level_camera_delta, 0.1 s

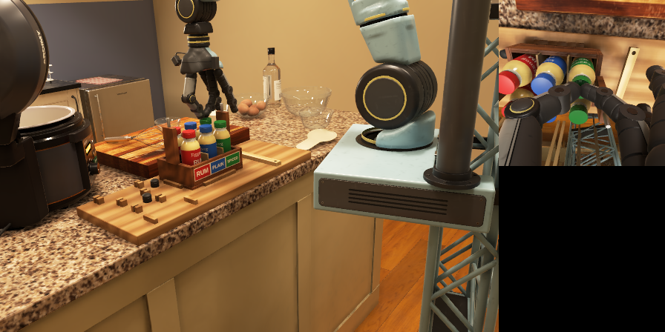R -142 281 1231, -1 100 -2, 63 2 77, 0, tips 0 -13 173, 30 93 178, 0 6 176, -30 95 177. Camera 470, -2 34 94, 100 5 0

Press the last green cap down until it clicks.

R501517498500500501501t500503499i500510495m500496499r500509494
